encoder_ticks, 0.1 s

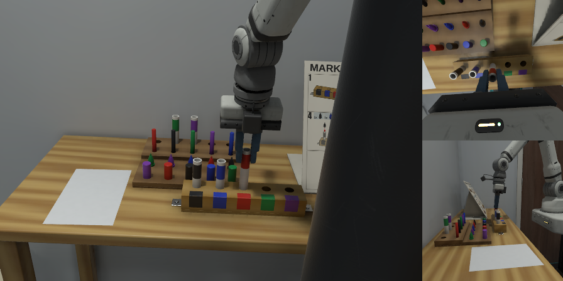R joints -15 15 123 -4 36 21, 487 106 115, 11 -1 -99, -6 -100 0, 17. Torso joints 417. Base. Camera -177 219 463, 90 -6 -43, -4 -100 4
1877,2216,3445,2006,2462,2290,17,417,0,0,2048

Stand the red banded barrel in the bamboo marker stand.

1877,2220,3447,2005,2457,2290,0,417,0,0,2048
